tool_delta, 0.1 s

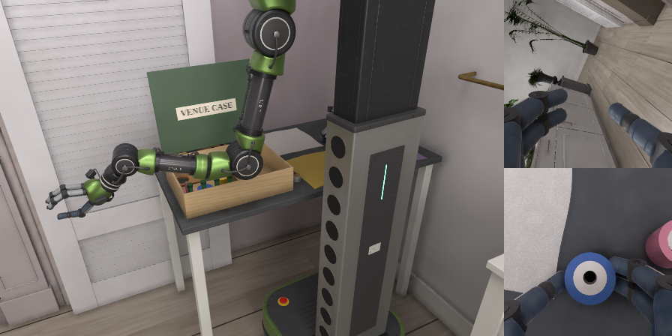R 323 691 1590, -26 87 42, 85 0 52, 41, tips 0 -28 145, 12 29 147, -12 30 146. L -567 570 879, -88 21 -41, 5 93 37, 44, tips 0 31 146, 12 -30 147, -12 -30 146. Base. Camera 715, -2 46 89, 100 4 0

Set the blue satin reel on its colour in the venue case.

R506499489500500500486t500515496i500486497m500486497 L500500500500500500501t500500500i500499500m500499500 B500500500
